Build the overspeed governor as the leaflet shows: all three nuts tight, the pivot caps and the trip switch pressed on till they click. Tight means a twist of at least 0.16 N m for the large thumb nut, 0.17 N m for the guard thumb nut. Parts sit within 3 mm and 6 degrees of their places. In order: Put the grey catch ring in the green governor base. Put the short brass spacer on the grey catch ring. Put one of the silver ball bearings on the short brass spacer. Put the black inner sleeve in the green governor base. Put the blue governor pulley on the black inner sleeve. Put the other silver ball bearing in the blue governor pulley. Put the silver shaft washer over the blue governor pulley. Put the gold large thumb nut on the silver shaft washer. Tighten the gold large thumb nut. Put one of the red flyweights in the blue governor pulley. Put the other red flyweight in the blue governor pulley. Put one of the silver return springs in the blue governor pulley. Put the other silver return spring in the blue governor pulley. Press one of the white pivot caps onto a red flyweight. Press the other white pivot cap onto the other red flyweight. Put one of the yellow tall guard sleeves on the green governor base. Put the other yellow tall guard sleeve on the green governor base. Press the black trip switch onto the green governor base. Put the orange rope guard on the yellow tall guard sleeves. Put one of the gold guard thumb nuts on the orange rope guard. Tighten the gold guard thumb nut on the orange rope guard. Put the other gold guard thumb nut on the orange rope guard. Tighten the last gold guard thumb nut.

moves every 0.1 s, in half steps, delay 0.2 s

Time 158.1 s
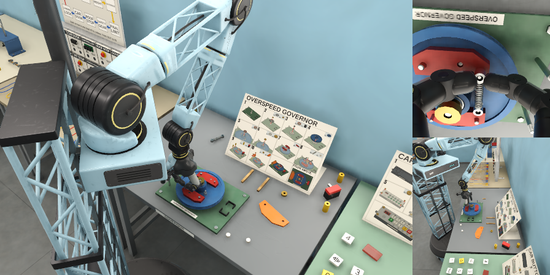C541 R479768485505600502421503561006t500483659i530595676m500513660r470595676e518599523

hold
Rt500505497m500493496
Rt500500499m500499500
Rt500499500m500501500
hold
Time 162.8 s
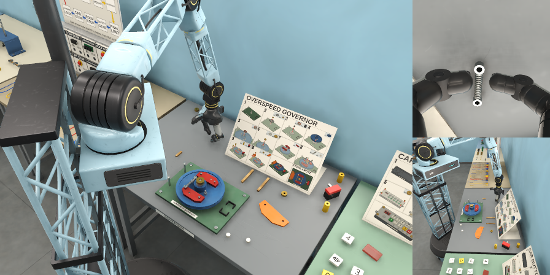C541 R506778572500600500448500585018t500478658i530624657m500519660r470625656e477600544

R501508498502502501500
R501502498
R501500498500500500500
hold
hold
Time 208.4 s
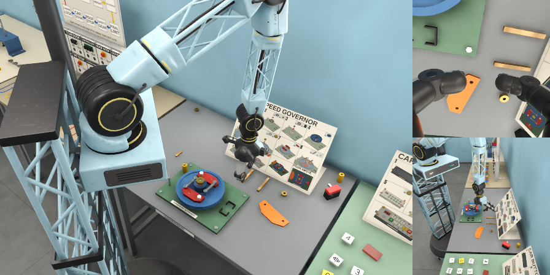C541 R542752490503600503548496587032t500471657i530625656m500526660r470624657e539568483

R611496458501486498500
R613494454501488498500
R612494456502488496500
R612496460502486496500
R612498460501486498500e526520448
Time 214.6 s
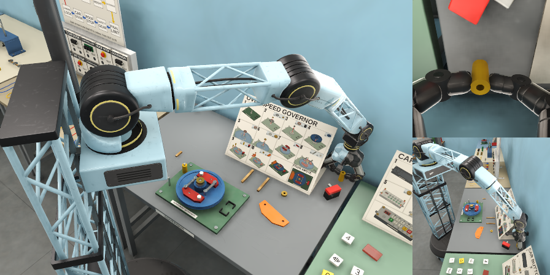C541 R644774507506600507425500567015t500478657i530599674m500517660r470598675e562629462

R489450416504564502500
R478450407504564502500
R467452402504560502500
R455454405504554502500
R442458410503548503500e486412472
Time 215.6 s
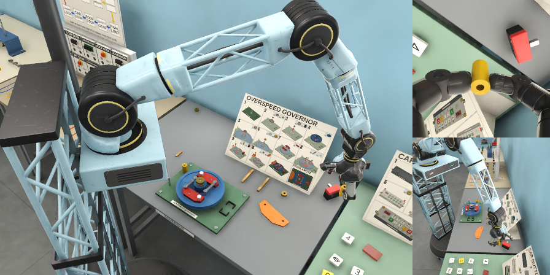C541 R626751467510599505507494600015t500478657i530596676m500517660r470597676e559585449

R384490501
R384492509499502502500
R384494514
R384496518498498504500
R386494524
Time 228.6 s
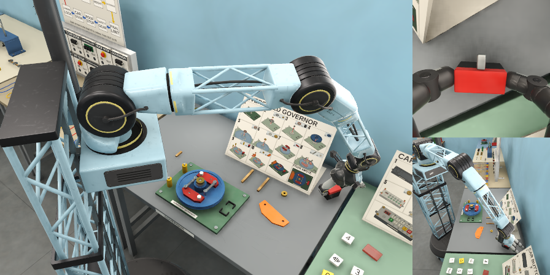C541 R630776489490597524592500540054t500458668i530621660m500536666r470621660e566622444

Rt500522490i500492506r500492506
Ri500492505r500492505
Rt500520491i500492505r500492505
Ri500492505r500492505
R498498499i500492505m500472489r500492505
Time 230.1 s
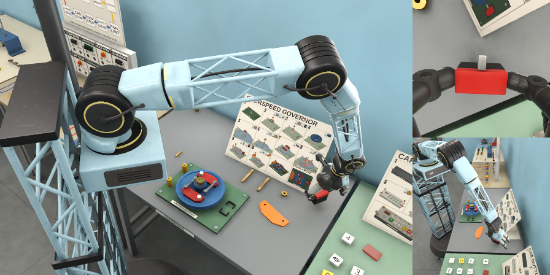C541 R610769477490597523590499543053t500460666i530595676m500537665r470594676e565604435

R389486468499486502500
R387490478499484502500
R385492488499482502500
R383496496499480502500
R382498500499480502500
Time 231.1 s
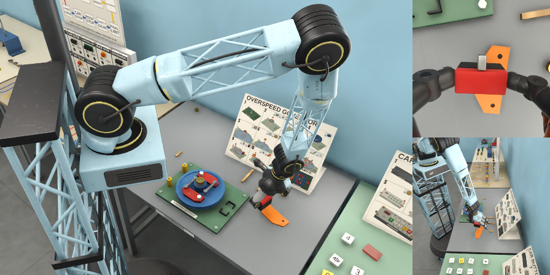C541 R552764468484597519575500566053t500460666i530595677m500537665r470594676e561585430

R392506502499482502500
R403510502499482502500
R427512502501486503500
R452512500501492503500
R478506501500496500500
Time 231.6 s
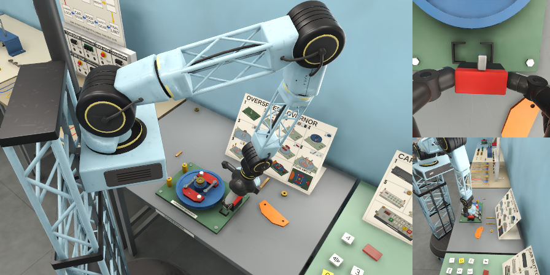C541 R525766468480597516563500578053t500460666i530595677m500537665r470594676e561586439

hold
hold
R501500498
hold
hold
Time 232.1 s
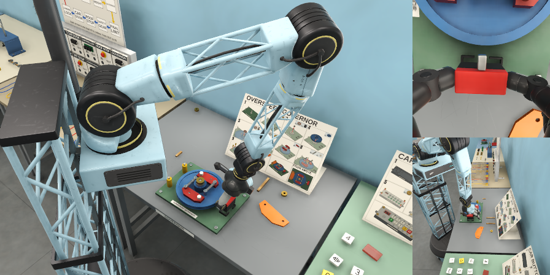C541 R521767468479597515561500580053t500460666i530595677m500537665r470594676e561588443

R498504505504500500500
R494508508511502500500t500520492m500473490
R497512503513502501500
R501510498510500502500
R502508496506500501500
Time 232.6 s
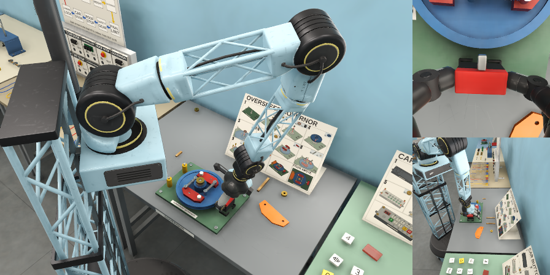C541 R520768469479596520561497579053t500460666i530595677m500537665r470594676e562591439

R499506497
R500504496500500500500
R500502496496500498500
R500502500491500496500
R496504505487500494500
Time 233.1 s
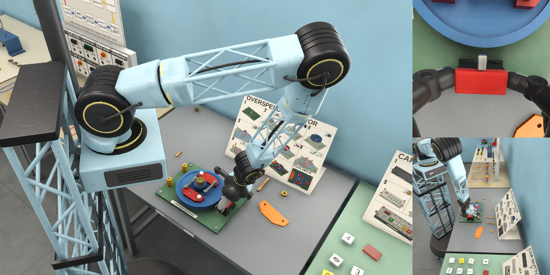C541 R521770468479595523561495579053t500461666i530595677m500537665r470594676e564594431

R497504507487500494500
R497504507489500495500
R499502502493500497500
hold
R500500500
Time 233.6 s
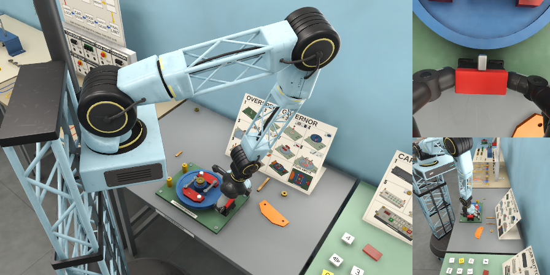C541 R520771469483597514561499579053t500461666i530595677m500537665r470594676e561592447

hold
hold
R500506500
R500512500
R500516500
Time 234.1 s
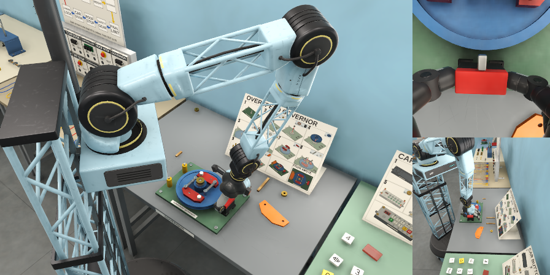C541 R520771469483598513561500579053t500461666i530595677m500537665r470594676e561592450

R500516500
R499512502
Rm500473492
hold
hold
R499502502
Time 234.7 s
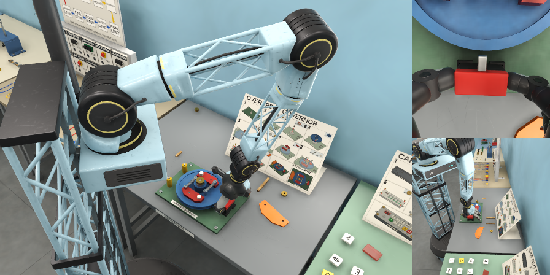C541 R520773469483598514561499579053t500461665i530595677m500537664r470594676e561595451

R499496502498500499500
R499496502
hold
hold
Rt500511497m500486497
Rt500500499m500499500
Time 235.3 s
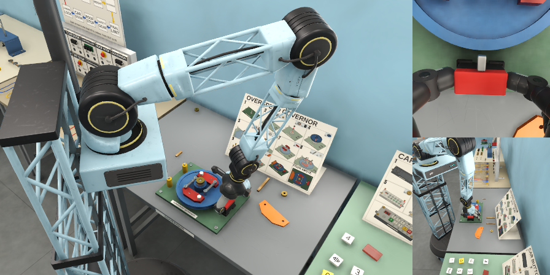C541 R520773469484598513561499579053t500460665i530595677m500537665r470594676e561594451

Rt500499501m500500501
Rt500500501m500500502
Rt500501502m500500503
Rt500501502i500502499m500501503r500502499
Rt500497507i500505497m500505509r500506498
Rt500494509i500517491m500504510r500517491
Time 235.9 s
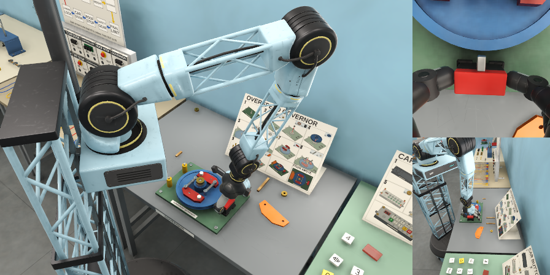C541 R520773469484598513561500579058t500458667i530595677m500539668r470594676e561594452

Rt500495508i500519489m500506508r500520489
Rt500498503i500518488m500503503r500519488
Ri500513490r500514490
Rt500500499i500510492r500508493
Rr500505496
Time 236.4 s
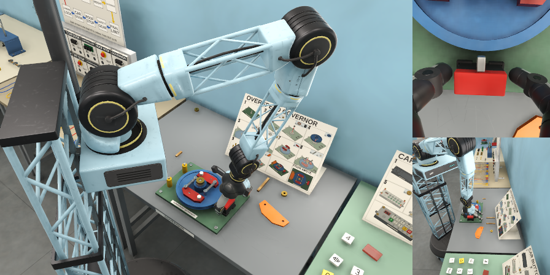C541 R520773469484598513561500579072t500451677i530616664m500546678r470618663e561594452

Ri500504497r500503497
Rr500504496
Rr500502498
hold
hold
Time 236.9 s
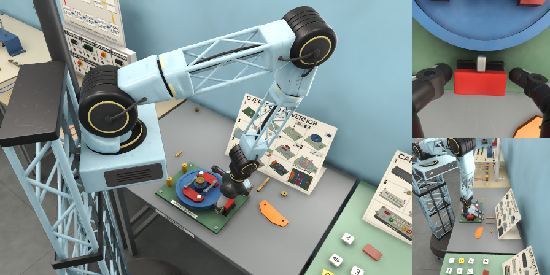C541 R520773469484598513561500579072t500451676i530624657m500546678r470624657e561594452

R503482497500504500500t500497500m500504500
R509464495497512501500t500493500m500507500
R519452487493528501500t500490500m500510500
R530454483490544502500t500488500m500511500
R540464479488556501500t500488500m500511500
R546476477488560501500t500488500m500512500
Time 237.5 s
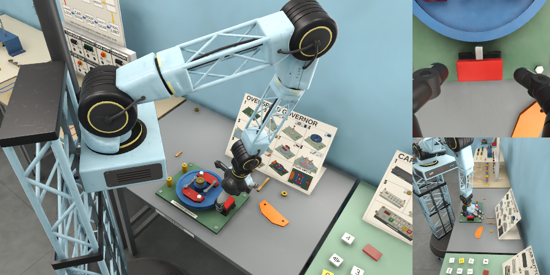C541 R523766468485598512571502570087t500444676i530624658m500554678r470625657e559587450

R548486480487562501500t500490500m500509500
R550490487487562501500
R553496493489562500500
R554500496490560498500
R556506497490562498500
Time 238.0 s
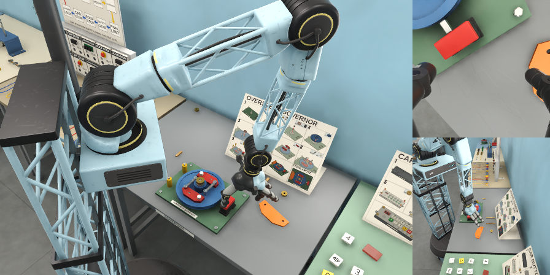C541 R534761463489599508597509523114t500430676i530624658m500568678r470625657e557579447

R558508502490562498500
R559510505491562496500
R557512504493562497500
R557518504494562495500
R557522506494560495500
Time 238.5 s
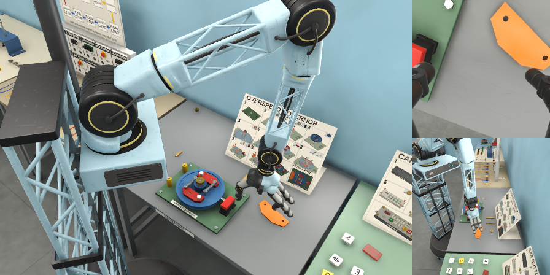C541 R549763463494600504595507468115t500429676i530624658m500568678r470625657e556578451

R553524508494556495500
R549524509494552493500
R537524506496540494500
R527522503497528497500
R513514501499514497500
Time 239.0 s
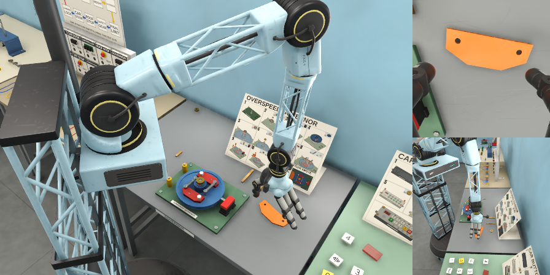C541 R562769464499600501567501426115t500429676i530624658m500568678r470625657e556584459

hold
hold
R500500500
hold
hold
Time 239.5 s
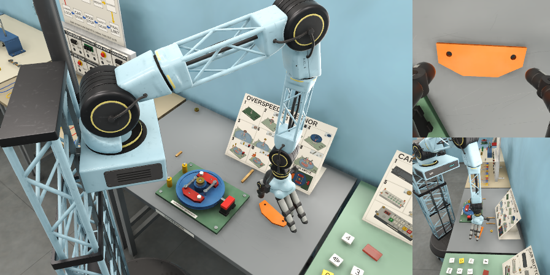C541 R565771464500600500560500420115t500429676i530624658m500568678r470625657e556587461

R500512500
R499526497
R499536497
R499534497
R500526500
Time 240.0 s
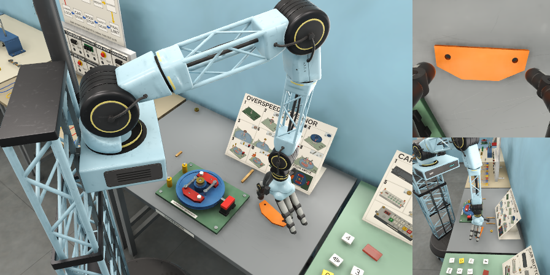C541 R565775465500600500561500420115t500429676i530624658m500568678r470625657e557589460

R500520500
hold
hold
hold
hold
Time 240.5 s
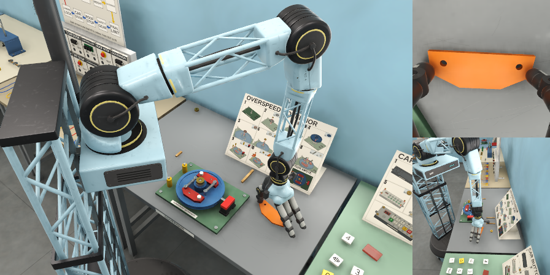C541 R565779465500600500561500420116t500429676i530624658m500568678r470625657e559595459

Rt500504500m500499500
Rt500507500m500495500
hold
Rt500505500
Rm500494500
hold
Rm500494500
Rt500504501m500498501
hold
hold
R500504500t500505500m500499500
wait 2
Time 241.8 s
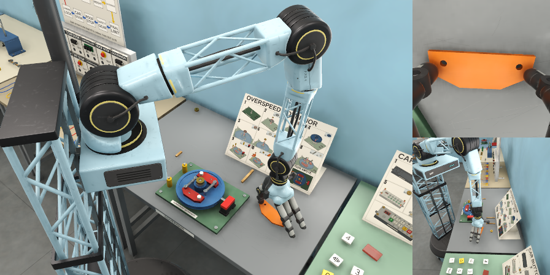C541 R565779465500600500561500420107t500435676i530624658m500565678r470625657e559595459

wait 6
Rt500499501m500497501
Rt500509501i500499501m500482501r500497503
Rt500520500i500496504m500466499r500493506
Rt500528499i500492507m500455495r500493506
Ri500491507r500492506
Rt500528498i500492506m500456494r500492506
Ri500492506r500492506
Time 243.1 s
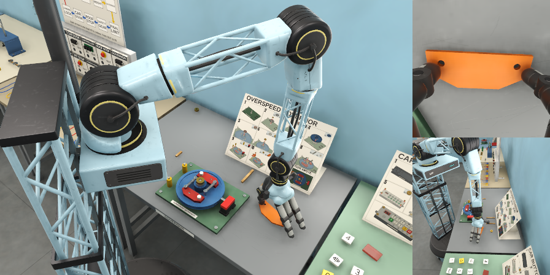C541 R565779464500600500560500420102t500437676i530618663m500562678r470619662e559595459

Ri500492505r500492505
Ri500493504r500492505
R497500501i500496502r500492505
R497492503499498502500i500495503r500492505
R488478508499492502500i500493504r500493504
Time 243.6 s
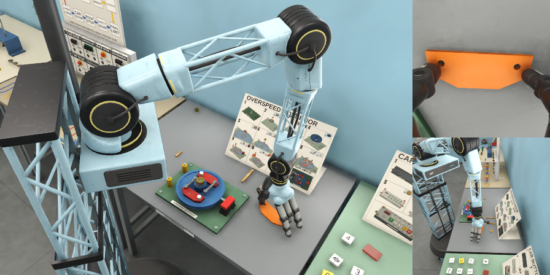C541 R565779464500600500560500420102t500437676i530606671m500562678r470606670e559595459

R476464515500482500500
R454452523500470500500
R440442532500458500500
R426436543501450503500
R418436546499446502500e463438538
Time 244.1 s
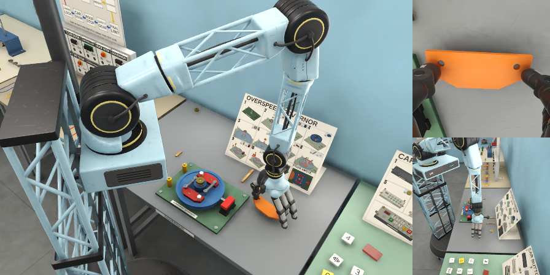C541 R559772468500600500572500431102t500437676i530599675m500562678r470599675e557589461

R413442547499446502500e462444546
R409448547499446502500
R404454547501446503500
R400462547501446503500
R398468546499446502500
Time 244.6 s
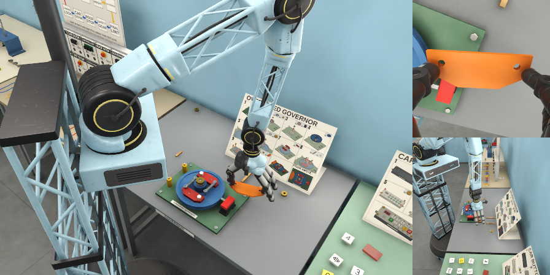C541 R537757479500600500596500471103t500436676i530599675m500562678r470599675e548574470

R396474546499448502500
R394480547500448500500
R394486547500448500500
R393492544499448502500
R392498546499448502500
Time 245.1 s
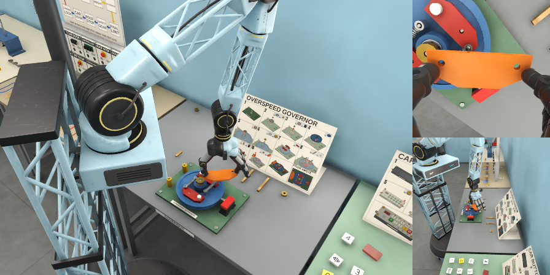C541 R511750491500600500598500518103t500436676i530599675m500562678r470599675e536568487

R393506544500448500500
R392514541500448500500
R396522541500450500500
R406530539500452500500
R424532532500460500500
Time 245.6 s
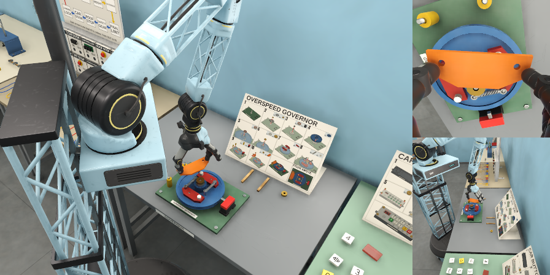C541 R485751502500600500580500560103t500436676i530599675m500562678r470599675e517570512

R447530520500470500500
R469520510502482501500
R487510505
hold
R500500500500500500500
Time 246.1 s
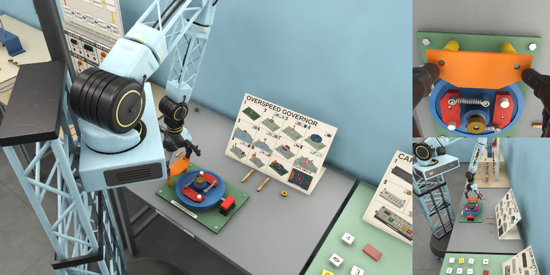C541 R470758508500600500561500579103t500436676i530599675m500562678r470599675e500579528

hold
hold
hold
R503506497
R506514496
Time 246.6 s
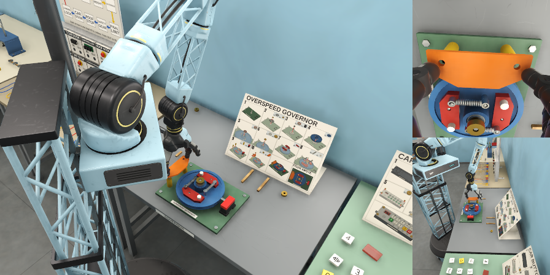C541 R470758508500600500561500580103t500436676i530599675m500562678r470599675e500579529

R506518496501500503500
R503516497
R501510498500500500500
hold
hold
